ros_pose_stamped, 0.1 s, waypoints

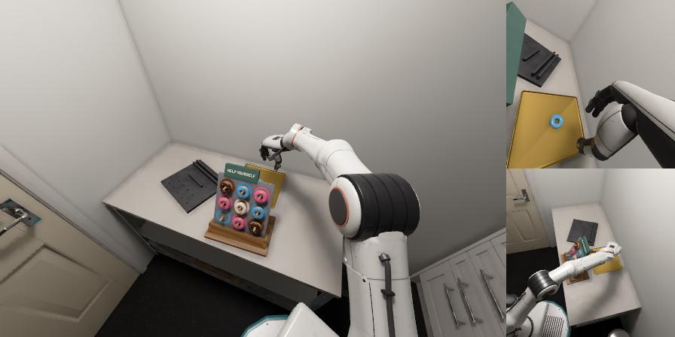R 577 611 212, 14 5 -99, 27 96 9, 63, tips 21 24 176, 34 109 178, 9 108 178, -14 57 94, -30 56 84. Base. Head 42 45. Camera 2 214 848, 53 48 -70, 67 -74 0
pose: {position: {x: 0.5769, y: 0.6109, z: 0.2118}, orientation: {x: 0.141, y: 0.987, z: 0.034, w: 0.066}}
gripper: {position: 0.0631}
thumb: {thumb_x: 0.0215, thumb_y: 0.0242, thumb_z: 0.1765}
index: {index_x: 0.0340, index_y: 0.1086, index_z: 0.1779}
middle: {middle_x: 0.0092, middle_y: 0.1085, middle_z: 0.1777}
ring: {ring_x: -0.0145, ring_y: 0.0567, ring_z: 0.0941}
little: {little_x: -0.0301, little_y: 0.0558, little_z: 0.0844}
base: {forward: 0.0000, left: 0.0000, turn_left: 0.000}
head: {pan: 0.738, tilt: 0.777}

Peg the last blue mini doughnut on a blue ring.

pose: {position: {x: 0.5581, y: 0.6614, z: 0.1318}, orientation: {x: 0.061, y: 0.998, z: 0.004, w: 0.014}}
gripper: {position: 0.0638}
thumb: {thumb_x: 0.0210, thumb_y: 0.0235, thumb_z: 0.1764}
index: {index_x: 0.0340, index_y: 0.1088, index_z: 0.1779}
middle: {middle_x: 0.0092, middle_y: 0.1086, middle_z: 0.1777}
ring: {ring_x: -0.0146, ring_y: 0.0566, ring_z: 0.0942}
little: {little_x: -0.0296, little_y: 0.0559, little_z: 0.0842}
base: {forward: -0.0003, left: -0.0002, turn_left: 0.000}
head: {pan: 0.735, tilt: 0.777}
